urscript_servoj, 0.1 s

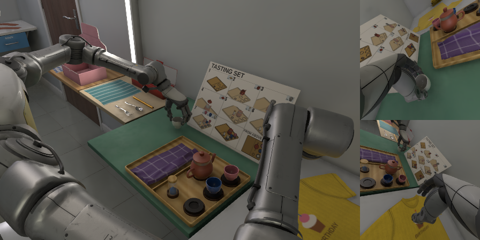R joints 46 77 -31 107 100 -66 -17, 626 -357 210, 1 2 -100, 59 81 2, 60, tips 12 13 134, 26 88 136, 7 89 135, -11 43 71. L joints 64 65 -75 103 87 -37 -7, 669 230 54, 1 -2 -100, -56 83 -2, 41, tips 14 -20 134, 26 -78 135, 7 -78 135, -11 -44 63. Torso joints 663. Base. Camera 144 -686 698, 43 74 -52, 86 -52 -2
servoj([0.7992, 1.3379, -0.5424, 1.8688, 1.7432, -1.1579, -0.3015]) # right
rq_move(107) # right
set_thumb([0.012, 0.013, 0.134]) # right
set_index([0.026, 0.088, 0.136]) # right
set_middle([0.007, 0.089, 0.135]) # right
set_ring([-0.011, 0.043, 0.071]) # right
servoj([1.1192, 1.1395, -1.3158, 1.8035, 1.5250, -0.6477, -0.1220]) # left
rq_move(153) # left
set_thumb([0.014, -0.020, 0.134]) # left
set_index([0.026, -0.078, 0.135]) # left
set_middle([0.007, -0.078, 0.135]) # left
set_ring([-0.011, -0.044, 0.063]) # left
set_torso([0.663])
set_base([0.000, 0.000, 0.0000])

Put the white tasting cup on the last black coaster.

set_thumb([0.013, 0.013, 0.134]) # right
set_index([0.026, 0.089, 0.136]) # right
set_middle([0.007, 0.090, 0.136]) # right
set_ring([-0.011, 0.044, 0.071]) # right
servoj([1.1641, 1.1642, -1.2988, 1.8894, 1.4900, -0.6927, -0.0157]) # left
rq_move(190) # left
set_thumb([0.014, -0.029, 0.133]) # left
set_index([0.025, -0.073, 0.135]) # left
set_middle([0.007, -0.074, 0.134]) # left
set_ring([-0.011, -0.045, 0.061]) # left
set_base([0.000, 0.000, 0.0004])
